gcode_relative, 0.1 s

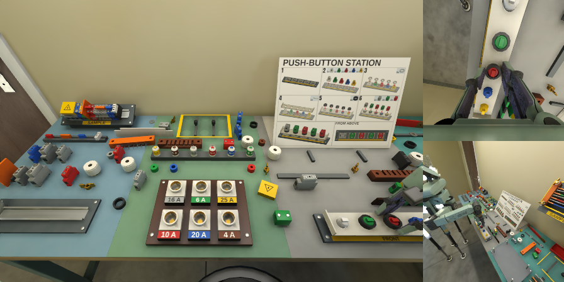R 570 -292 59, 0 1 -100, 82 57 1, 35. Base. Camera 233 31 484, 67 27 -69, 38 -93 0

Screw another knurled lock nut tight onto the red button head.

G91 G1 X0.5 Y0.1 Z0.3 A0.0 B-0.1 C1.3 S23.0
